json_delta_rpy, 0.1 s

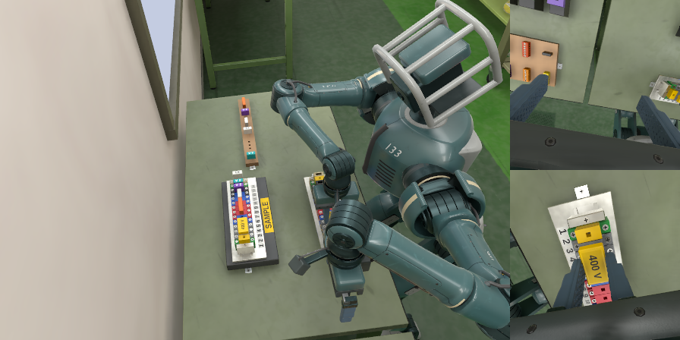R 268 99 82, 0 1 -100, 100 1 0, 26. L 337 401 279, 0 -1 -100, -1 -100 1, 110. Base. Camera 481 772 1028, -1 -68 -73, -99 9 -7

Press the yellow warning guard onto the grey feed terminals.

{"right": {"position": {"x": 0.1, "y": 0.8, "z": -5.6}, "grip": 0.14}}
